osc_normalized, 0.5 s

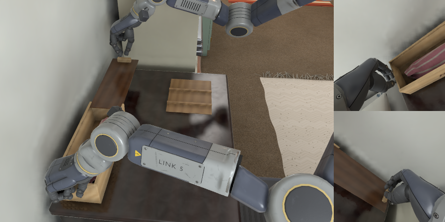R 682 -244 125, 3 0 -100, 100 3 3, 4, tips 15 37 124, 23 56 126, 6 56 125, -10 40 66, -22 39 60. L 682 290 69, 4 0 -100, -100 0 -4, 4, tips 15 -37 125, 23 -56 125, 6 -56 125, -9 -41 66, -21 -39 60. Base. Camera 443 651 626, 7 -76 -64, -100 -10 0

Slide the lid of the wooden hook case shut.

[-0.002, -0.287, -0.122, 0.002, -0.006, -0.041, 0.92, 0.000, 0.000, 0.000, 0.000, 0.000, 0.000, 0.000, 0.000, 0.000, 0.000, 0.000, 0.000, 0.000, 0.000, 0.000, 0.000, 0.000, 0.000, 0.000, 0.000, 0.000, 0.91, 0.000, 0.000, 0.000, 0.000, 0.000, 0.000, 0.000, 0.000, 0.000, 0.000, 0.000, 0.000, 0.000, 0.000, 0.000, 0.000, 0.000, 0.000]
